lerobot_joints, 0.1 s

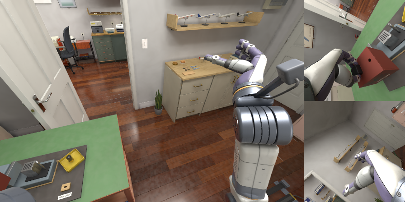R joints 37 1 -24 135 -19 -69 105, 540 -68 665, 73 66 17, 63 -75 20, 96, tips 15 -12 123, 21 106 124, 4 106 125, -13 107 122, -28 104 102. L joints -49 23 78 107 44 -62 -24, 74 747 244, -24 37 -90, -83 -56 -1, 27, tips 16 -25 124, 24 -67 125, 5 -67 125, -10 -41 57, -21 -41 52. Torso joints 896. Base. Camera 131 26 779, 74 23 -63, 30 -96 0
{"right_j1.pos": 37.0, "right_j2.pos": 0.9, "right_j3.pos": -24.4, "right_j4.pos": 135.2, "right_j5.pos": -19.0, "right_j6.pos": -69.2, "right_j7.pos": 105.1, "right_grip.pos": 100, "right_thumb_x.pos": 14.9, "right_thumb_y.pos": -12.0, "right_thumb_z.pos": 123.1, "right_index_x.pos": 21.1, "right_index_y.pos": 105.7, "right_index_z.pos": 124.2, "right_middle_x.pos": 3.9, "right_middle_y.pos": 106.3, "right_middle_z.pos": 125.3, "right_ring_x.pos": -12.6, "right_ring_y.pos": 106.7, "right_ring_z.pos": 121.6, "right_little_x.pos": -28.1, "right_little_y.pos": 104.4, "right_little_z.pos": 102.2, "left_j1.pos": -48.9, "left_j2.pos": 22.9, "left_j3.pos": 77.6, "left_j4.pos": 106.8, "left_j5.pos": 44.3, "left_j6.pos": -61.6, "left_j7.pos": -24.3, "left_grip.pos": 28, "left_thumb_x.pos": 15.7, "left_thumb_y.pos": -25.1, "left_thumb_z.pos": 124.3, "left_index_x.pos": 23.7, "left_index_y.pos": -66.7, "left_index_z.pos": 125.4, "left_middle_x.pos": 5.3, "left_middle_y.pos": -66.6, "left_middle_z.pos": 125.0, "left_ring_x.pos": -9.6, "left_ring_y.pos": -40.7, "left_ring_z.pos": 57.1, "left_little_x.pos": -21.4, "left_little_y.pos": -40.8, "left_little_z.pos": 51.5, "t1.pos": 896.3, "forward.pos": 0.0, "left.pos": 0.0, "turn_left.pos": 0.0}

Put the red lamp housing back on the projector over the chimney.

{"right_j1.pos": 37.0, "right_j2.pos": 1.0, "right_j3.pos": -24.3, "right_j4.pos": 135.3, "right_j5.pos": -18.9, "right_j6.pos": -69.2, "right_j7.pos": 105.1, "right_grip.pos": 100, "right_thumb_x.pos": 14.9, "right_thumb_y.pos": -12.0, "right_thumb_z.pos": 123.1, "right_index_x.pos": 21.1, "right_index_y.pos": 105.6, "right_index_z.pos": 124.2, "right_middle_x.pos": 3.9, "right_middle_y.pos": 106.3, "right_middle_z.pos": 125.3, "right_ring_x.pos": -12.6, "right_ring_y.pos": 106.7, "right_ring_z.pos": 121.6, "right_little_x.pos": -28.1, "right_little_y.pos": 104.3, "right_little_z.pos": 102.2, "left_j1.pos": -45.9, "left_j2.pos": 27.3, "left_j3.pos": 74.4, "left_j4.pos": 110.9, "left_j5.pos": 39.6, "left_j6.pos": -67.5, "left_j7.pos": -16.4, "left_grip.pos": 12, "left_thumb_x.pos": 19.2, "left_thumb_y.pos": -59.3, "left_thumb_z.pos": 111.2, "left_index_x.pos": 21.5, "left_index_y.pos": -48.7, "left_index_z.pos": 119.5, "left_middle_x.pos": 5.0, "left_middle_y.pos": -50.0, "left_middle_z.pos": 118.1, "left_ring_x.pos": -10.5, "left_ring_y.pos": -41.6, "left_ring_z.pos": 56.2, "left_little_x.pos": -21.4, "left_little_y.pos": -41.7, "left_little_z.pos": 50.6, "t1.pos": 896.3, "forward.pos": -0.1, "left.pos": 0.1, "turn_left.pos": 0.0}
